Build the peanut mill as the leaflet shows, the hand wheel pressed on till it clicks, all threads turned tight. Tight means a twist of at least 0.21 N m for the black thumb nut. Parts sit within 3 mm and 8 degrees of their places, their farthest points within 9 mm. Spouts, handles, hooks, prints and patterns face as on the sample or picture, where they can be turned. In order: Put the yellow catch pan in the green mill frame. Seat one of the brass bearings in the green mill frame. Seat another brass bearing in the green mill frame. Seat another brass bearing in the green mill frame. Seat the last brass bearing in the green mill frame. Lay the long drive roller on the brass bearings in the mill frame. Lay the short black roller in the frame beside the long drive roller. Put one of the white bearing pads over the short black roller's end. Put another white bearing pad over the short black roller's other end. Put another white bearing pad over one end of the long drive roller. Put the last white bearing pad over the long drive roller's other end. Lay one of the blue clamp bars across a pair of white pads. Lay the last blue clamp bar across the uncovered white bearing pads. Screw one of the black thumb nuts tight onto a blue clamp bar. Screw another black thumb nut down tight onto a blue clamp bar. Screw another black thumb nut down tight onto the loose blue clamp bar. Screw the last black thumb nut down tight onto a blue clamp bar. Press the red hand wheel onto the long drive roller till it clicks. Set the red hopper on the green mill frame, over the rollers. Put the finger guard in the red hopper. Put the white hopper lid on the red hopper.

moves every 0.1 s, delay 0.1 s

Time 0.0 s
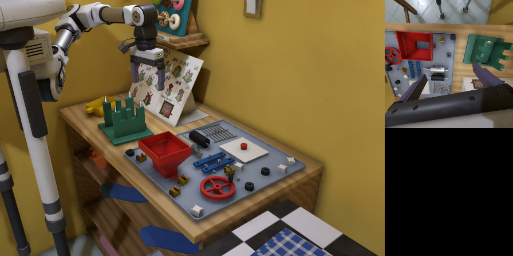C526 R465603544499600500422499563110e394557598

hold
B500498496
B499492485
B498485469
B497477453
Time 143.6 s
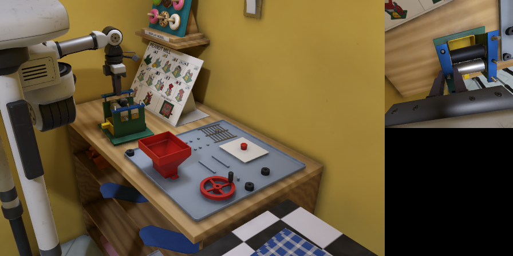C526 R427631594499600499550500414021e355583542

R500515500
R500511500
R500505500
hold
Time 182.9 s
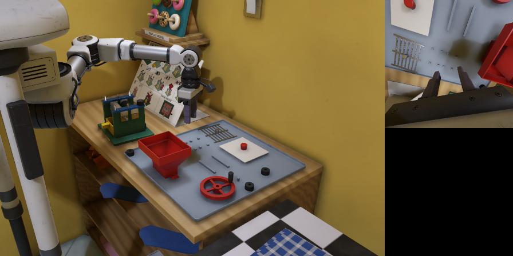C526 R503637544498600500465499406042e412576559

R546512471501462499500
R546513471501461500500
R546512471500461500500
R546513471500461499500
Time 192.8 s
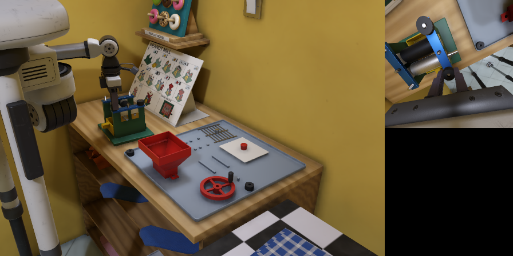C526 R430632564499600500524500403025e346580533

R499502500500559501500
R499502500500559501500
R499502500500559501500
R499502500500559501500
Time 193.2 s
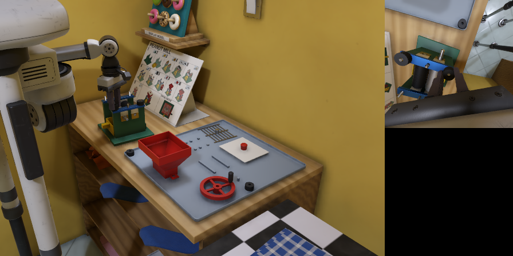C526 R430632564500600500446499416025e346584534

R499502500500559501500
R499502500500559501500e499495499
R500502500500559500500
R500503500500559500500
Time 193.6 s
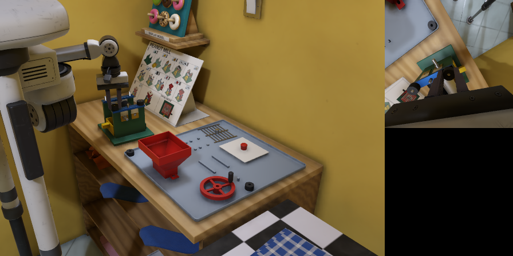C526 R429632564499600499402499483025e346585534

R500503500500560500500
R500503500500560500510
R500503500500559500500
R500503500500555500500
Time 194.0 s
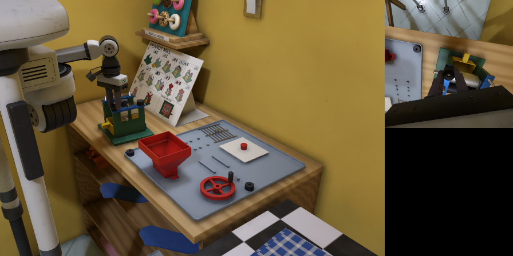C526 R429632564499600499420500561025e346587534

R500503500500536500500
R500501500500515500500
hold
hold
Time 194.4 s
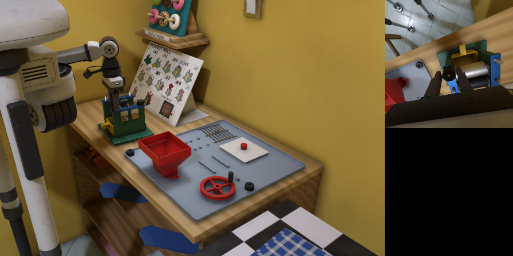C526 R429633564499600499452500588035e346589535

hold
hold
R500500500500477500500
R500500500500454500500
R500500500500442500500
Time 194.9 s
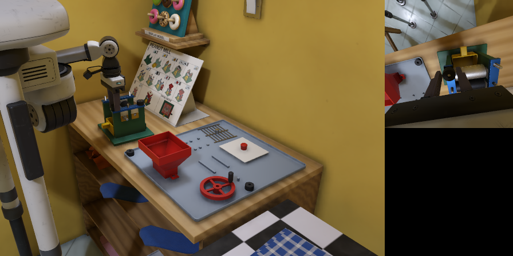C526 R429633564499600499436500577035e346589534

R500500500501442500500
R500500500501442500500
R500501500500441500500
R500500500500441500500
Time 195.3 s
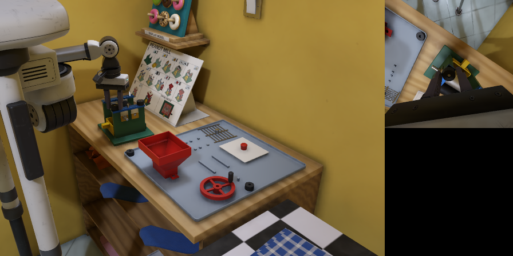C526 R429633564499600500400499505035e346585534

R500500500500441500500
R499500500500441500500
R500500500500441500500
R500500500500442500500
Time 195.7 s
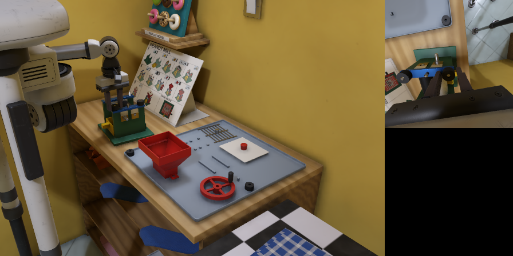C526 R429633564499600500429499430035e346580533

R500500500501442500500
R500500500501441500500
R500500500500441500500
R500500500500441499500
